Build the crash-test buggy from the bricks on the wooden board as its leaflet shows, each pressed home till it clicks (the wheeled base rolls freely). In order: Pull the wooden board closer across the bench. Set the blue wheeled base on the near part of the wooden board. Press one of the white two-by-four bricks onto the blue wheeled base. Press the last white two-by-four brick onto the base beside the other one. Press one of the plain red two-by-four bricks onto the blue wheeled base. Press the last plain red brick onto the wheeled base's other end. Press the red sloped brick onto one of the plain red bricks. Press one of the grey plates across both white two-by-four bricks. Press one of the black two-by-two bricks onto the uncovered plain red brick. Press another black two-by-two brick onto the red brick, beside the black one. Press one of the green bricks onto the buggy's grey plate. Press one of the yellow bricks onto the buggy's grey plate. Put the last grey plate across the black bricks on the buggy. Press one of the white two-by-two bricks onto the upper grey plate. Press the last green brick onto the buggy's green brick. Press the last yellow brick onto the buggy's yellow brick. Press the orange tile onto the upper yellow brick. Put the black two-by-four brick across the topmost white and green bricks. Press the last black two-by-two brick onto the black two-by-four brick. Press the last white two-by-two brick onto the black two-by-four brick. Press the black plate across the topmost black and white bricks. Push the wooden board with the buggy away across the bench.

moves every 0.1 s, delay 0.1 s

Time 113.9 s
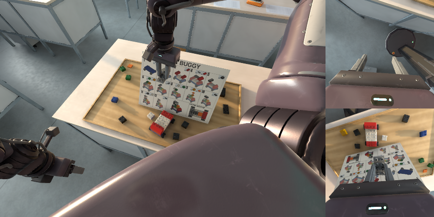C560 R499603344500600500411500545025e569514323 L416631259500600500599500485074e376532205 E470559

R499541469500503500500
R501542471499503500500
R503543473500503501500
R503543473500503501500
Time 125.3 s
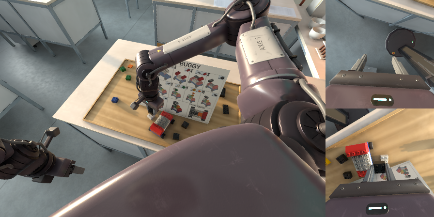C560 R489645329499600500420500560031e555542335 L416632259500600500599500485074e376533205 E470559

R530501501500496500500e527500494
R518506500500497499500e512502497
R508508500
R502505500500499500500
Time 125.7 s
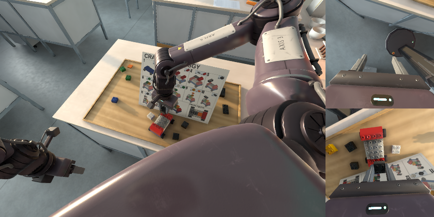C560 R502645330500600500416500555031e567541332 L416631259500600500599500485074e375533206 E470559

hold
hold
hold
R499502501
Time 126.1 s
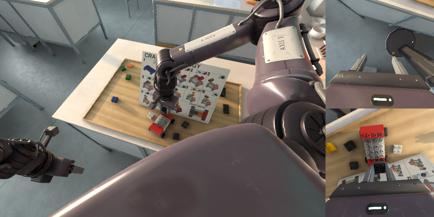C560 R502646330500600500416500554031e568541332 L416631259500600500599500485074e376532205 E470559

R497506502500499500500
R498509502
R499509500
R500507499
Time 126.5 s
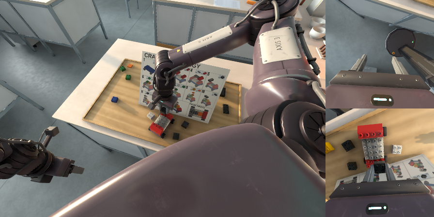C560 R502648331500600500415500553031e566542333 L416631259500600500599500485074e376532205 E470559

R501505499
hold
hold
hold
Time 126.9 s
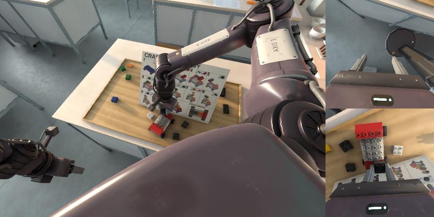C560 R501651331500600500416500553031e565543333 L416631259500600500599500485074e376532205 E470559

hold
R501500499
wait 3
R501500499
R501501499
R501501499
R500501498
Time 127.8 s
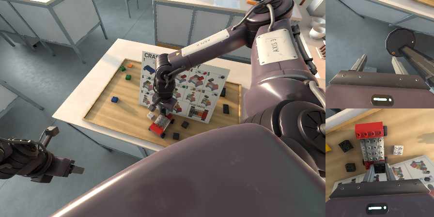C560 R502651331500600500416500554031e565544333 L416631259500600500599500485074e376532205 E470559

R500501498
R501501499
R501504500
R501507499
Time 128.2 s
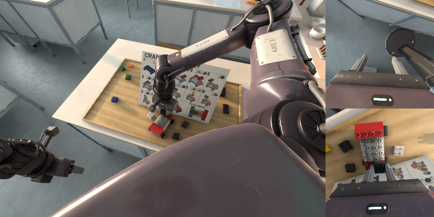C560 R502652330500600500415500553031e565544333 L416631259500600500599500485074e376532205 E470559

R501509499
R501509500
R501509500
hold
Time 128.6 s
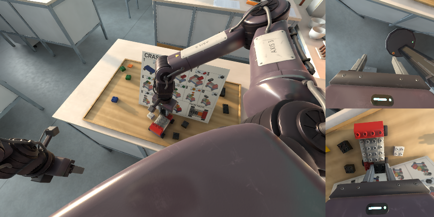C560 R501653331500600500415500553031e564545334 L416631260500600500599500485074e375532206 E470559

hold
hold
hold
hold
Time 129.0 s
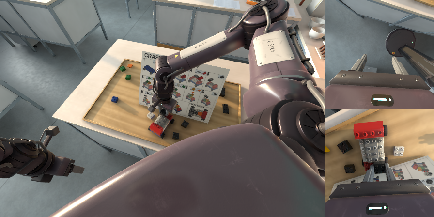C560 R501653331500600500416500554031e564545334 L416631260500600500599500485074e375532207 E470559

R500505500
R499501500500500500511
R499500500
R499499500
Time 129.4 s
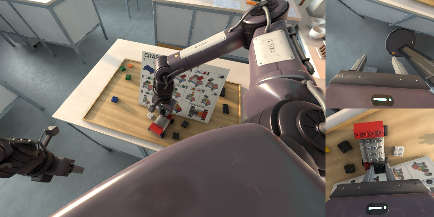C560 R501653331500600500416500554031e564545334 L416631260500600500599500485074e375532206 E470559

hold
hold
hold
hold
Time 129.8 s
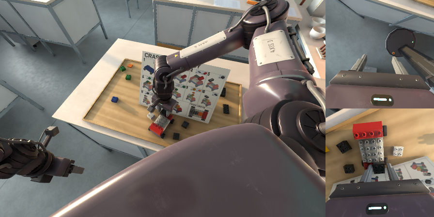C560 R501653330500600500416500554042e564545333 L416631259500600500599500485074e376532205 E470559

hold
hold
R501488498
R502476497500501500506
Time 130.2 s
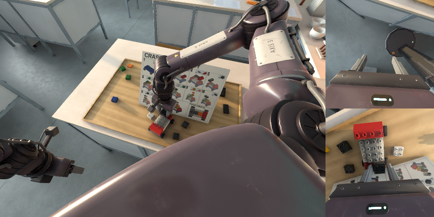C560 R501653330500600500416500554042e564545333 L416631259500600500599500485074e376532205 E470559

R504474493500505500500
R507477488500510500500
R510482484500515500500
R511487481500517500500
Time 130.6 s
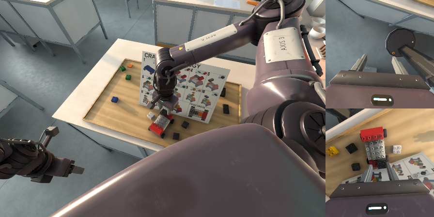C560 R503643328500600500420500560044e569541332 L416631259500600500599500485074e376532205 E470559

R511490480500518500500
R511491482500518500500
R510494483500518500500
R509497484500519500500
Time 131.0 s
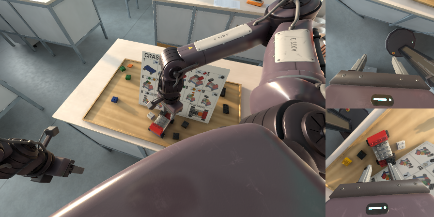C560 R507638320499600500439499579048e575541329 L416631259500600500599500485074e375532205 E470559

R509501485499519499500
R508503485499518500500
R508506485500518500500
R509509485500518500500e500502500
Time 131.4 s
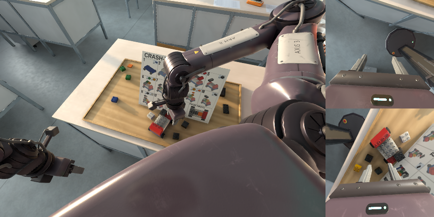C560 R511638313500600500464500593048e578543328 L416631259500600500599500485074e376532206 E470559

R509512485500518500500e501505500
R508515486500518500500e499510501
R508518486500518500500e499510501
R507518487500518500500e499511502
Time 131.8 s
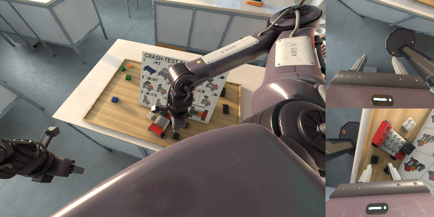C560 R514644307500600500492500600048e579546328 L416631259500600500599500485074e375533206 E470559

R506518488500515500500e499512502
R506516490500512500500e499509501
R504511494500508500500
R503507496500505500500
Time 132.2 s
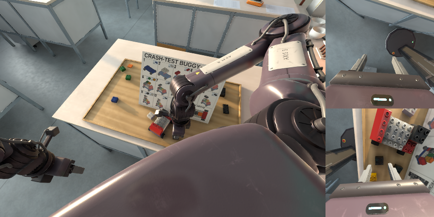C560 R517652302500600500515500599048e578550328 L416631260500600500599500485074e375532206 E470559

hold
hold
hold
R500508499
